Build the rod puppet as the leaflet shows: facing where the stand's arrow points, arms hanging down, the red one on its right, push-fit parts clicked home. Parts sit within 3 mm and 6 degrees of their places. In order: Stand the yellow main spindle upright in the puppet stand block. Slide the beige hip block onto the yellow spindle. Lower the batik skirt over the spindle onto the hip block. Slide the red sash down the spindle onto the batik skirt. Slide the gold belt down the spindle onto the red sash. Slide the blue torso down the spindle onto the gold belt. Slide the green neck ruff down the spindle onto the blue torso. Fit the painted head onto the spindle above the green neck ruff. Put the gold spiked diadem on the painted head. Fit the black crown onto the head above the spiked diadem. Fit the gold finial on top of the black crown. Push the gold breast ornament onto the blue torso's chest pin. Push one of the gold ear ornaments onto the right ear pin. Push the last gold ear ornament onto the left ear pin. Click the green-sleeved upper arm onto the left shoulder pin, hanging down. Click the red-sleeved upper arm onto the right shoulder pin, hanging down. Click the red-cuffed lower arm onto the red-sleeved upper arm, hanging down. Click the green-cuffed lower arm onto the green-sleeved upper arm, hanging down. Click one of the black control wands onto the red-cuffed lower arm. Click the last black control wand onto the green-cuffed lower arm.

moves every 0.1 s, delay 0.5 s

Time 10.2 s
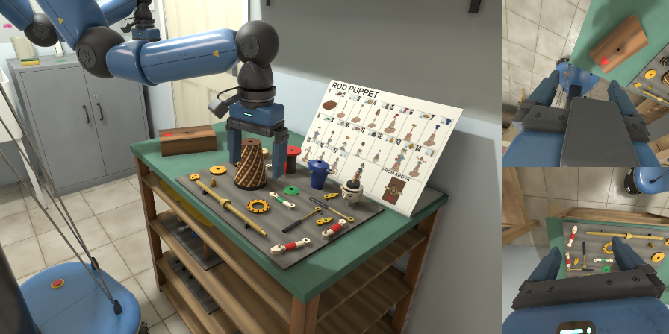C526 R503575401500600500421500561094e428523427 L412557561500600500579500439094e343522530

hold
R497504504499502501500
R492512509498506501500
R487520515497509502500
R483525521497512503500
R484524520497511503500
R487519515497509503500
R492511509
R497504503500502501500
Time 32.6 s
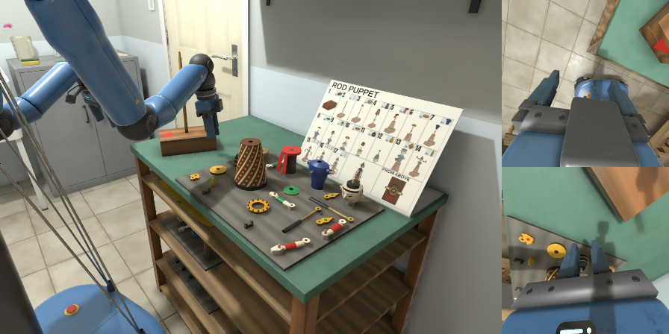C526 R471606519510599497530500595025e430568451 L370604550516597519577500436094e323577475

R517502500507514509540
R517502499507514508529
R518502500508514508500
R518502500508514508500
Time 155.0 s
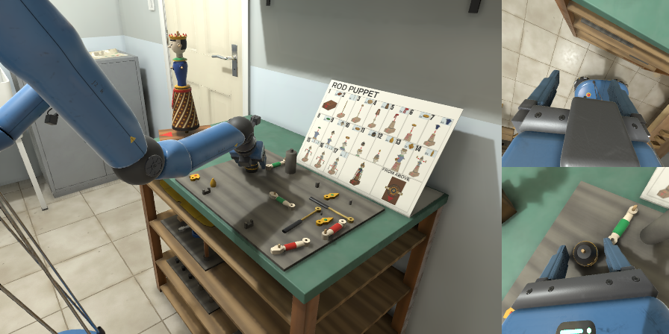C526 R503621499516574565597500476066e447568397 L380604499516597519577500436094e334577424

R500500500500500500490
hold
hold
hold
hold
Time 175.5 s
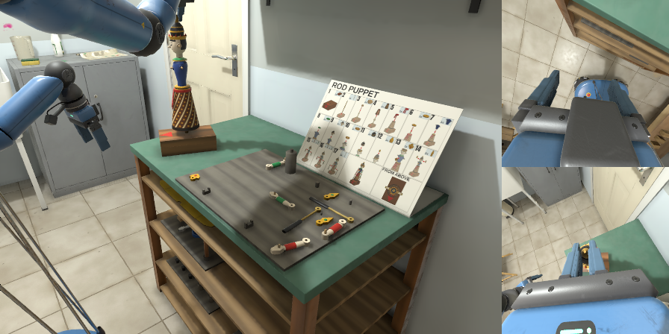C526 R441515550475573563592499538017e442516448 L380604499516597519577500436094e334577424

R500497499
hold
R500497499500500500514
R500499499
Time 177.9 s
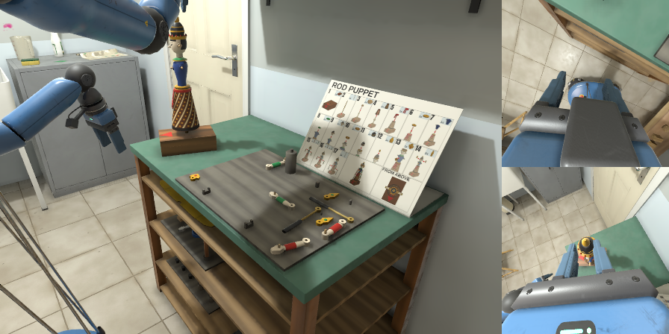C526 R445508542475575561592499540031e444515448 L397605496515597520580500440064e337577428

L548504490500496500500
L548504490500496500500
L548504490500496499500
L546505490500496499500
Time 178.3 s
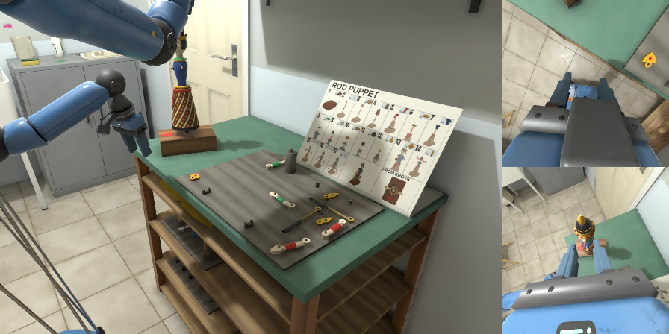C526 R450510532473577558590499543031e448521444 L419608491514597521584500446052e347576434

L539507491500497499500
L531509494500497499500
L520513498
L512514499
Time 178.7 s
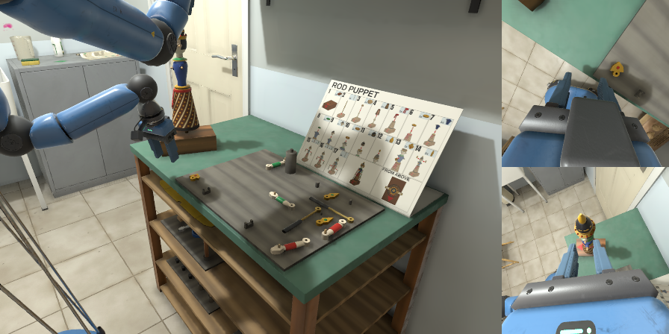C526 R450510532473577557590499543031e448521444 L437610487512597522587500451052e361572439

L505509500
hold
hold
hold
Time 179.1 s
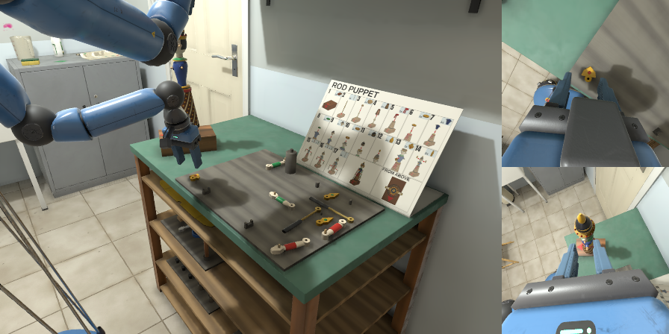C526 R450510532473577557590499543031e448521444 L456614483511597523590500457052e374566441

hold
hold
hold
L499506500501499501500
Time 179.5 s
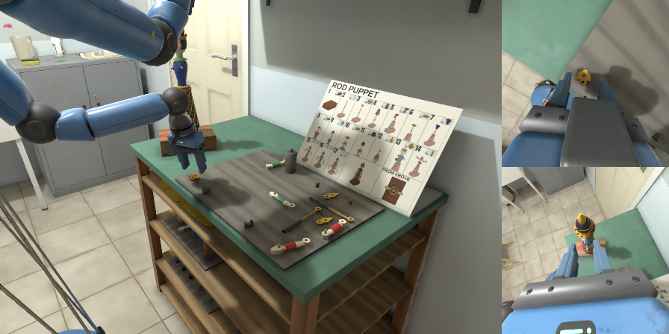C526 R450510532473577557590499543031e448521444 L458617483512597523590499457052e377565441

L499512501
L500512501
L500510501
L500509500
L500508500
L500505500
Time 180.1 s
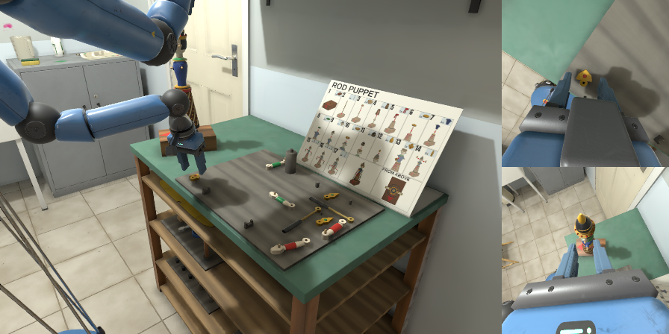C526 R450510532473577557590499543031e448521444 L458619483511597524590501457052e377565441

hold
hold
L500499500500500500460
L500500500500500500460
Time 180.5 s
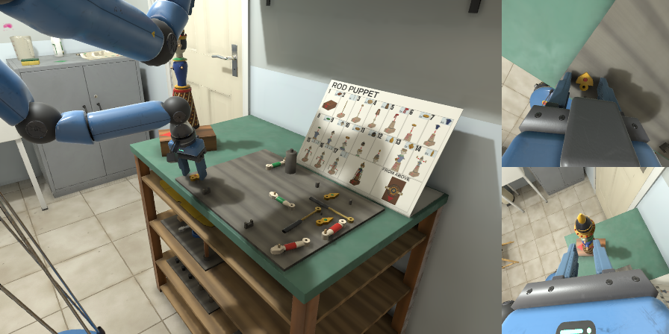C526 R450510532473577557590500543031e448521444 L458624483511597524590501457052e377565441

L500500500500500500460
L500500500500500500460
L500499500500500500490
L500499500500500500490
L500499500500500500490
hold
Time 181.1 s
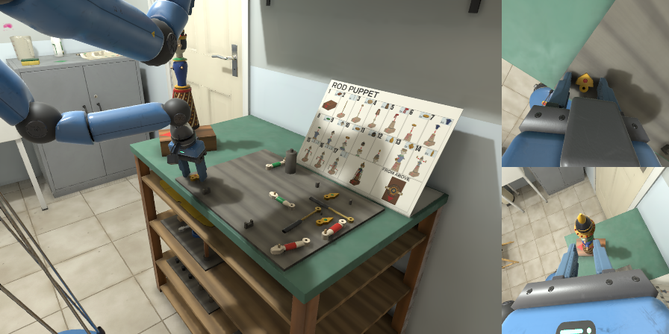C526 R450510532473577557590499543031e448521444 L458625483511596524590501457045e377565441

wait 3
L499489500
L499478500499499500500
L498478503496495500500
L496483506493491501500
L495488508491487501500
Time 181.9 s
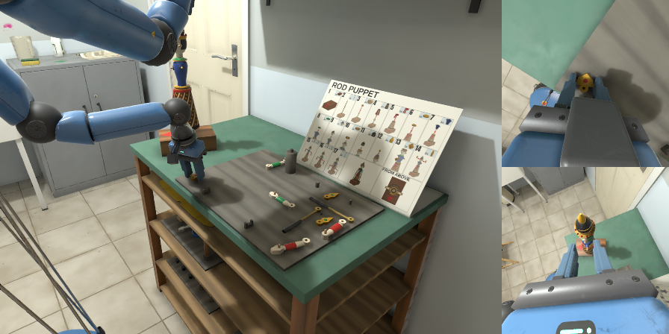C526 R450510532473577557590499543031e448521444 L458624483511597524590501457035e377565441

L495492509490486500500
L495492510489486499500
L495492510489486499500
L496492509489486498500
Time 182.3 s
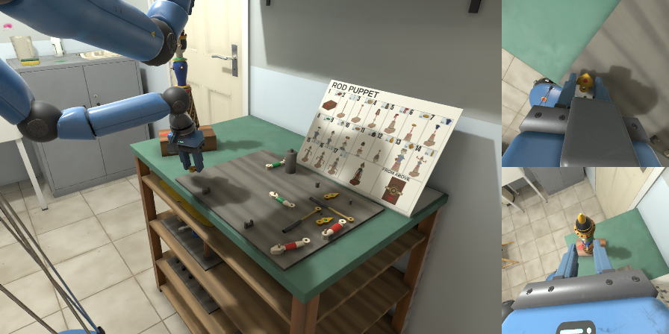C526 R450510532473577557590499543031e448521444 L457617484510597520593499462035e377565442

L495492509490486498500
L496491510490486497500
L497491510490486496500
L496492509490486496500
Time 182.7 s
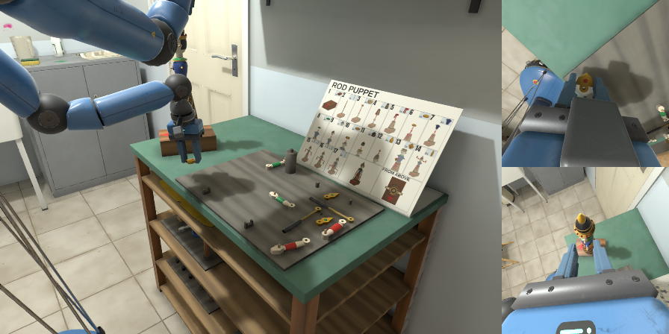C526 R450510532473577557590500543031e448521444 L455613488507600507598494483035e380562448

L496492509491486495500
L497491510491487494500
R500501500500500500469 L497491510491487494500
R502512503500501500500 L497491511492487494500
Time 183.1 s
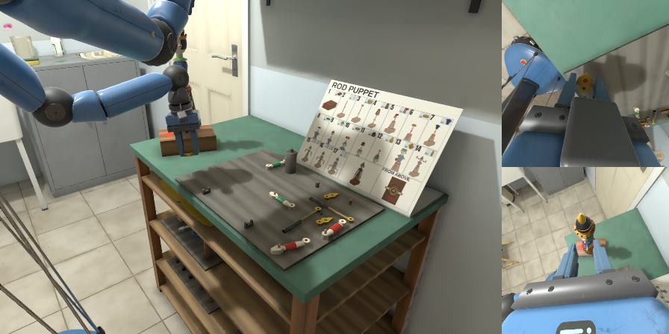C526 R450510532473577557590499543031e448521444 L454609493511599492599489506035e380559454

R504525506500503500500 L497492511492487493500
R508538511501504501500 L497491511492487493500
R512545515503503501500 L496489512492487493500
R517546518505500502500 L495488513492487493500
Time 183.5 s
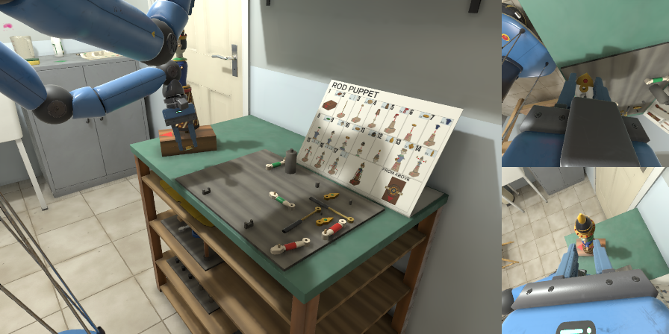C526 R450510532473577557590500543031e448521444 L452606497520596483595485526035e378559458

R520543521508498504500 L495488512493487493500
R517538522512498505500 L494487512493487493500
R512531521516499506500 L493486513493488493500
R504524517517501508500 L492485514493488493500
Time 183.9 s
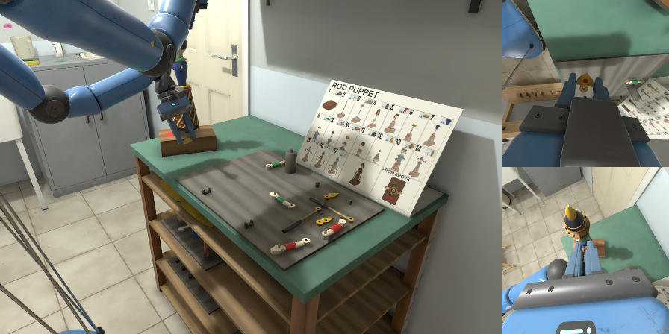C526 R452523536475577559592500539002e448526442 L451601502536590476585480549035e373560461

R497518513518503508500 L491484514492487493500
R492514510518505507500 L490484514492487493500
R489512508518506507500 L489483514493487493500
R488511507517506506500 L488482515493487492500
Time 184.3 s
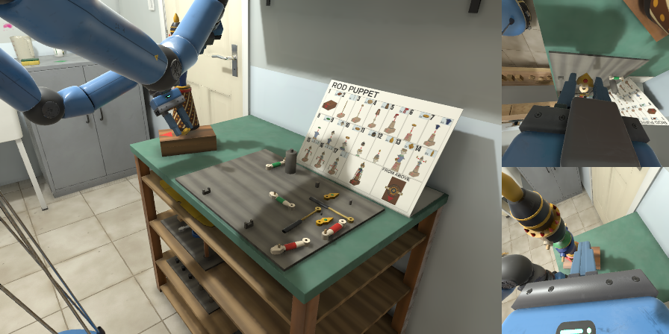C526 R460541545469566569591500541000e451533437 L448596508550583474571478567035e368562463

R489510506516507505500 L488481516492487492500
R491506504513506504500 L488481516492487492500
R493505502509504503500 L488480516493487492500
R497502501505502502500 L488480515494487491500
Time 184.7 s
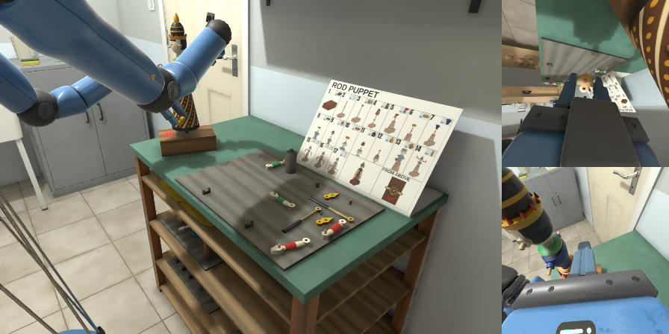C526 R459549551467542585593500536000e450543430 L444589514563574476553481582035e363563465

L488481516494487491500
L488481516495487491500
L487480517495486490500
L487480517496486490500
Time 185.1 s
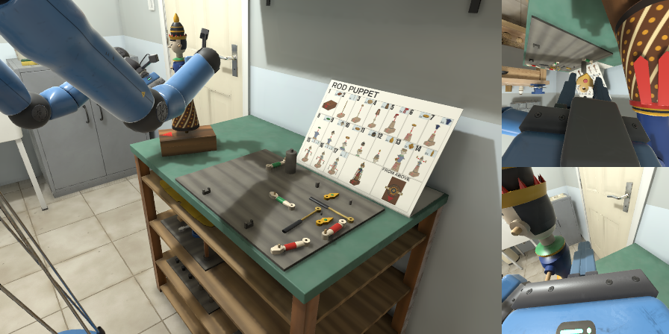C526 R454553553473520594596500528000e444552424 L439580522576563482533486593035e357565465

L487480517497486490500
L487480517497486489500
L487481517497486489500
L489482516498487491500
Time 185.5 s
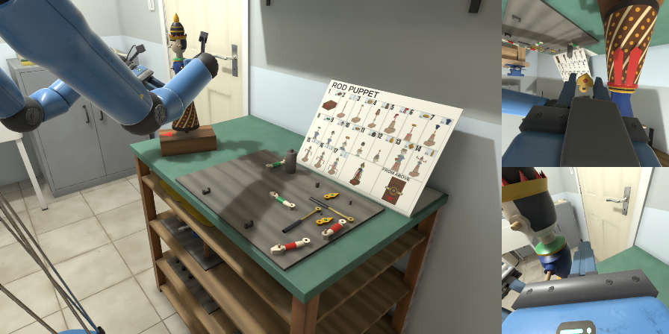C526 R454554553474518595596500527000e443553423 L434572529586551494512491599035e352567464

L492485514499489492500
L499490511500492494500
L505494508500495496500
L506497505
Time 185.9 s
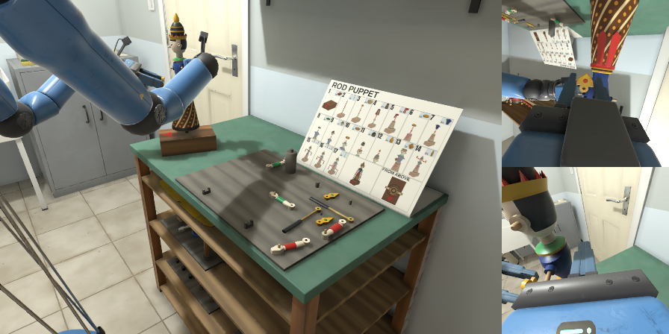C526 R454554553473518595596500527000e443553423 L428563537592536511489497599035e348569460

L504499502
hold
hold
hold
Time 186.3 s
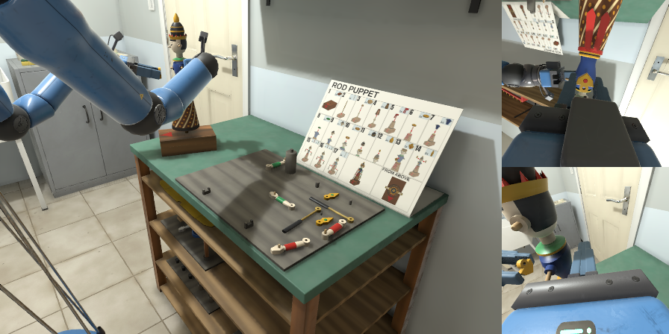C526 R454554553473518595596500527000e443553423 L426557543593527524475500597035e346570458

hold
hold
hold
hold
hold
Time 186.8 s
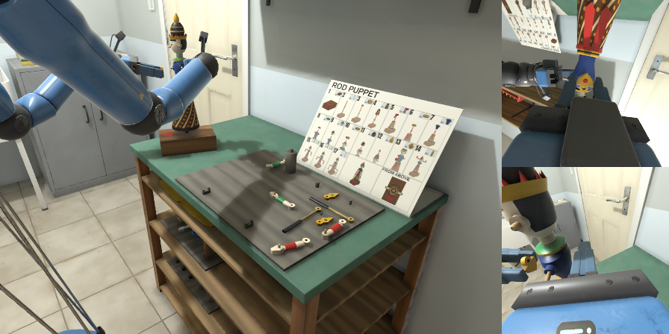C526 R454554553473518595596500527000e443553423 L427557543593526525474501596035e347570458

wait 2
R496500499 L504498501
R493500498 L509496502
R493499498 L510496502500499500500
R495499499 L508497502
R497500499 L506499501
R498500499 L505501501
R498500499 L504502501
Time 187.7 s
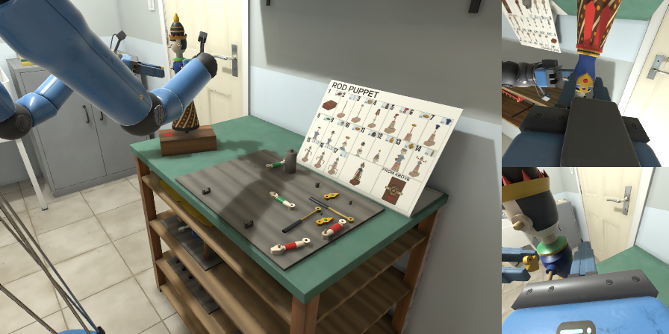C526 R453554553473518595596500527000e443553422 L428556544593526525474501597035e347570459

L504502501
R499500499 L504500501
R499499499 L504499501
R497499499 L504499500
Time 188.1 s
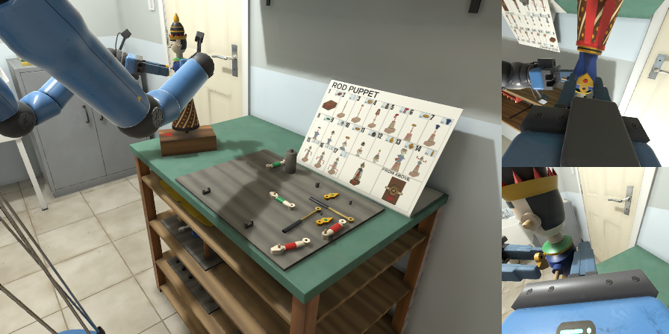C526 R451554553474518595596500527000e442554422 L432556545593526526473501596035e349569460

R497500499 L504499500
R498500499
L502499500
hold
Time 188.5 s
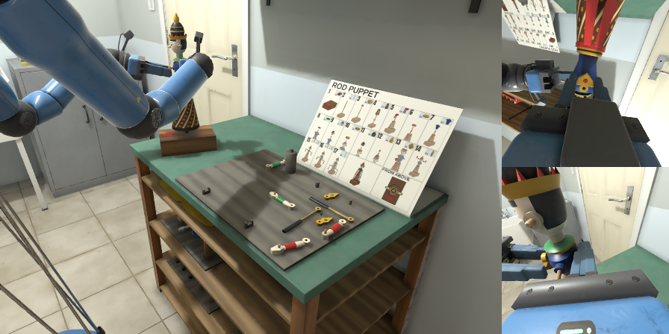C526 R450554552474518595596500527000e442554421 L434556545593526526473501596035e349569461

hold
hold
R496500499 L503499500
R494500499 L505499501
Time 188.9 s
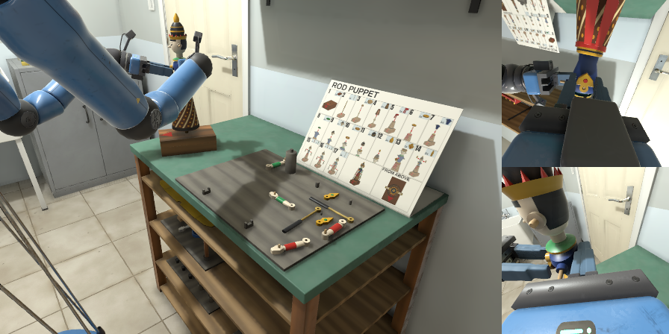C526 R450553552474517595596500527000e441555421 L435556545593526526473501596035e350568461

R492501498 L506499501
R491501498 L508499501
R491501498
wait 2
R495501500 L505499500
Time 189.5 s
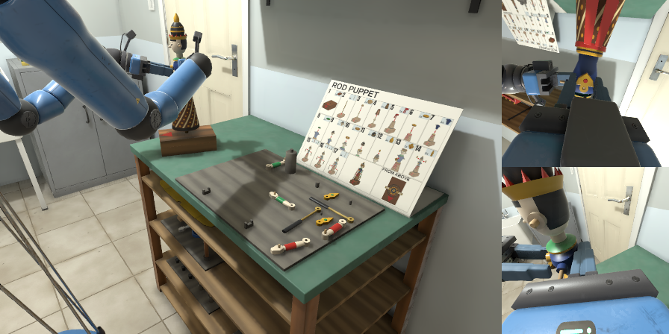C526 R450553552475517595597500526000e441555421 L435556546593526526473501596035e350568461

R498501501 L502499499
R500501501 L500499498
R501501501 L498498497500501500500
R501500501 L497499498
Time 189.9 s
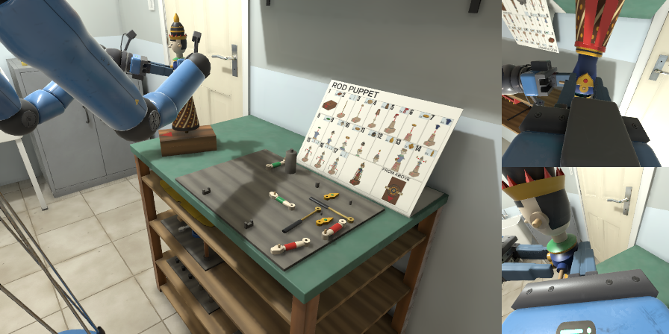C526 R450553552475517595597500525000e441555420 L435556546593526526473501596035e350568462

hold
L498499498
hold
hold
